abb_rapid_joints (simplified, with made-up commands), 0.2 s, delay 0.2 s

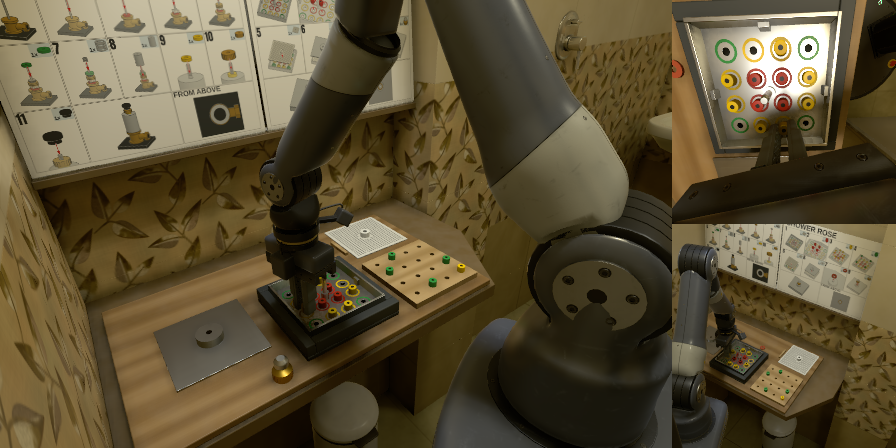R joints 6 40 104 0 36 95, 442 -43 58, -1 0 -100, -98 20 1, 12. Torso joints 520. Base. Camera 109 390 492, 46 -75 -47, -87 -50 -5
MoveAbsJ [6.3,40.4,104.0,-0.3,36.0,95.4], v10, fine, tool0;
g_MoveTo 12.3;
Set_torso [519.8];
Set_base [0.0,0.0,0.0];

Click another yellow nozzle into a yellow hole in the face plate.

MoveAbsJ [6.4,41.9,104.1,-0.3,34.2,95.2], v30, fine, tool0;
g_MoveTo 0.3;
Set_base [0.0,-0.1,0.0];
